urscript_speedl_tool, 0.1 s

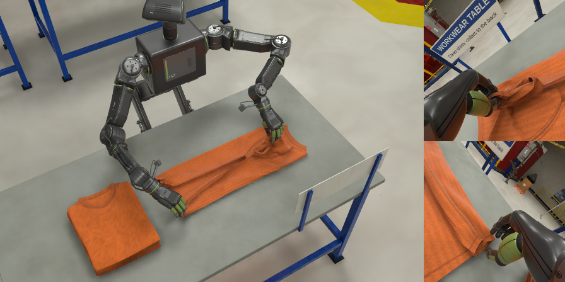R -163 1682 1043, 20 98 -9, 89 -22 -39, 30, tips 15 25 124, 21 70 125, 4 70 125, -13 70 122, -28 72 110. L 247 1623 1372, 9 99 -14, -56 17 81, 0, tips 17 -46 122, 21 -59 126, 4 -54 124, -12 -51 122, -28 -53 109. Base. Camera 1721, -1 77 64, 100 1 0

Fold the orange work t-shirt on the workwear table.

speedl(in_tool([0.004, -0.016, -0.008, 0.15, -0.06, 0.05]), a=5) # right
rq_move(149) # right
set_thumb([0.000, -0.023, 0.000]) # right
set_index([0.000, 0.015, 0.000]) # right
set_middle([0.000, 0.015, 0.000]) # right
set_ring([0.000, 0.018, 0.000]) # right
set_little([0.000, 0.014, 0.000]) # right
speedl(in_tool([0.000, 0.000, 0.000, 0.00, 0.00, 0.00]), a=5) # left
rq_move(255) # left
set_thumb([0.000, 0.000, 0.000]) # left
set_index([0.000, 0.000, 0.000]) # left
set_middle([0.000, 0.000, 0.000]) # left
set_ring([0.000, 0.000, 0.000]) # left
set_little([0.000, 0.000, 0.000]) # left
set_base([0.000, 0.000, 0.00])
